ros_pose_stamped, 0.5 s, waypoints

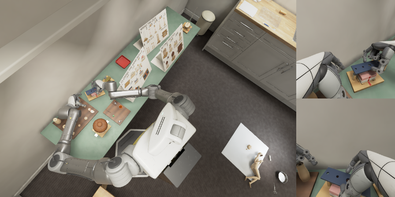R 690 -10 848, 10 48 -87, 98 -18 1, 20, tips 16 27 123, 17 77 124, 7 49 67, -11 47 59. L 672 115 865, -16 -57 -80, -96 27 0, 63, tips 10 3 134, 16 -105 135, 7 -47 80, -11 -43 71. Base. Camera 147 204 2151, 12 -37 -92, -69 -70 19
right_pose: {position: {x: 0.6903, y: -0.0098, z: 0.8475}, orientation: {x: -0.743, y: -0.619, z: -0.200, w: 0.158}}
right_gripper: {position: 0.0201}
right_thumb: {thumb_x: 0.0157, thumb_y: 0.0267, thumb_z: 0.1228}
right_index: {index_x: 0.0170, index_y: 0.0768, index_z: 0.1241}
right_middle: {middle_x: 0.0068, middle_y: 0.0493, middle_z: 0.0665}
right_ring: {ring_x: -0.0109, ring_y: 0.0473, ring_z: 0.0591}
left_pose: {position: {x: 0.6718, y: 0.1154, z: 0.8649}, orientation: {x: 0.575, y: -0.755, z: 0.190, w: 0.250}}
left_gripper: {position: 0.0626}
left_thumb: {thumb_x: 0.0099, thumb_y: 0.0028, thumb_z: 0.1337}
left_index: {index_x: 0.0159, index_y: -0.1049, index_z: 0.1353}
left_middle: {middle_x: 0.0066, middle_y: -0.0472, middle_z: 0.0803}
left_ring: {ring_x: -0.0106, ring_y: -0.0432, ring_z: 0.0710}
base: {forward: 0.0000, left: 0.0000, turn_left: 0.000}

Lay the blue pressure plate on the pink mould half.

right_pose: {position: {x: 0.6899, y: -0.0101, z: 0.8272}, orientation: {x: -0.741, y: -0.613, z: -0.214, w: 0.168}}
right_gripper: {position: 0.0046}
right_thumb: {thumb_x: 0.0157, thumb_y: 0.0403, thumb_z: 0.1188}
right_index: {index_x: 0.0192, index_y: 0.0622, index_z: 0.1186}
right_middle: {middle_x: 0.0068, middle_y: 0.0490, middle_z: 0.0675}
right_ring: {ring_x: -0.0108, ring_y: 0.0470, ring_z: 0.0594}
left_pose: {position: {x: 0.6715, y: 0.1155, z: 0.8651}, orientation: {x: 0.575, y: -0.755, z: 0.190, w: 0.250}}
left_gripper: {position: 0.0630}
left_thumb: {thumb_x: 0.0093, thumb_y: 0.0031, thumb_z: 0.1338}
left_middle: {middle_x: 0.0066, middle_y: -0.0472, middle_z: 0.0804}
left_ring: {ring_x: -0.0106, ring_y: -0.0432, ring_z: 0.0711}
base: {forward: -0.0001, left: 0.0002, turn_left: 0.000}
